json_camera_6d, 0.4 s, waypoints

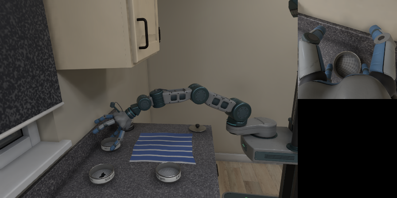R -228 182 1119, -78 63 6, 32 31 90, 155, tips 0 -87 158, 88 0 158, 0 87 158, -88 0 158. Base. Camera 572, -6 -95 -29
{"arm": {"position": [-0.228, 0.182, 1.119], "rotation": [-0.546, -0.713, 0.440, 0.317, 0.311, 0.896], "gripper": 0.155, "thumb": [0.000, -0.087, 0.158], "index": [0.088, 0.000, 0.158], "middle": [0.000, 0.087, 0.158], "ring": [-0.088, 0.000, 0.158]}, "base": [0.000, 0.000, 0.000]}

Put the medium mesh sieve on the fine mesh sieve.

{"arm": {"position": [-0.233, 0.185, 1.118], "rotation": [-0.544, -0.715, 0.440, 0.313, 0.313, 0.897], "gripper": 0.138, "thumb": [0.000, -0.078, 0.160], "index": [0.075, 0.000, 0.161], "middle": [0.000, 0.076, 0.161], "ring": [-0.075, 0.000, 0.161]}, "base": [0.000, 0.000, 0.000]}
